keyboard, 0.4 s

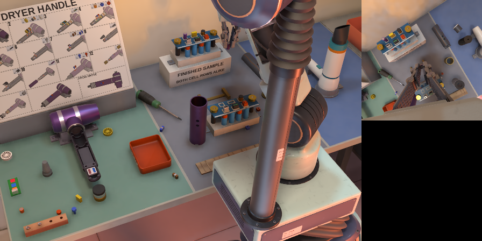R 150 909 1330, -3 96 27, 99 0 12, 10. Base. Camera 1125, 0 68 73, 100 0 0

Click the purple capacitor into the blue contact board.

> a15 f25 s92 e7 j1 x10
